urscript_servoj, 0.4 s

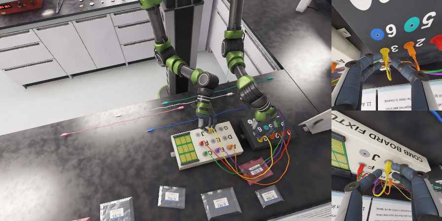R joints -23 10 100 135 75 91, 635 -78 87, 52 15 -84, -49 86 -15, 20, tips 0 -19 145, 12 18 147, -12 18 147. L joints -13 24 80 133 72 96, 741 153 89, 54 -5 -84, 32 94 15, 19, tips 0 19 145, 12 -18 146, -12 -18 146. Torso joints 653. Base. Camera 973 -334 920, -51 7 -86, 24 97 -6
servoj([-0.3992, 0.1744, 1.7540, 2.3615, 1.3039, 1.5831]) # right
rq_move(215) # right
set_thumb([0.000, -0.019, 0.145]) # right
set_index([0.012, 0.018, 0.147]) # right
set_middle([-0.012, 0.018, 0.147]) # right
servoj([-0.2350, 0.4261, 1.3987, 2.3220, 1.2493, 1.6769]) # left
rq_move(216) # left
set_thumb([0.000, 0.019, 0.145]) # left
set_index([0.012, -0.018, 0.146]) # left
set_middle([-0.012, -0.018, 0.146]) # left
set_torso([0.653])
set_base([0.000, 0.000, 0.0000])

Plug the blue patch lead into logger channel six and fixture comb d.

servoj([-0.4024, 0.1721, 1.7798, 2.3641, 1.3222, 1.5686]) # right
set_thumb([0.000, -0.018, 0.145]) # right
set_index([0.012, 0.017, 0.146]) # right
set_middle([-0.012, 0.018, 0.146]) # right
servoj([-0.2357, 0.4198, 1.4312, 2.3281, 1.2677, 1.6574]) # left
rq_move(215) # left
set_index([0.012, -0.017, 0.146]) # left
set_middle([-0.012, -0.018, 0.147]) # left
set_base([0.000, 0.000, 0.0001])
